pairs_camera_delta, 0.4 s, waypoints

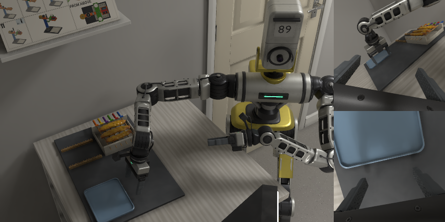R -130 278 1594, -19 83 52, -47 -54 70, 90. L 168 119 1580, -99 12 9, 10 1 100, 110. Base. Camera 1258, -4 -78 -63

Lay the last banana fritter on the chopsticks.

R: position x=+69 y=-134 z=+25 rotation rx=-4.9 ry=-3.4 rz=+4.5 | L: position x=+0 y=+0 z=+0 | base forward=+0 left=+0 turn_left=+0.0
